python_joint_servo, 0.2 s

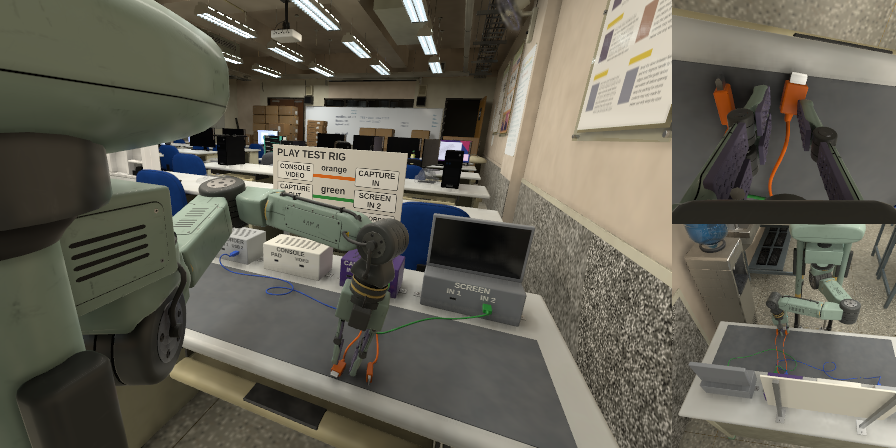R joints -27 101 85 130 -105 -97 68, 503 -183 28, -2 19 -98, -16 97 19, 24. Torso joints 534. Base. Camera 33 -322 435, 90 33 -28, 36 -93 5
arm.servo_j([-0.469, 1.757, 1.481, 2.264, -1.838, -1.702, 1.182])
arm.gripper.move(0.024)
torso.move(0.534)
base.move(0.000, 0.000, 0.000)

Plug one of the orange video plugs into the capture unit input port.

arm.servo_j([-0.415, 1.807, 1.527, 2.249, -1.849, -1.723, 1.330])
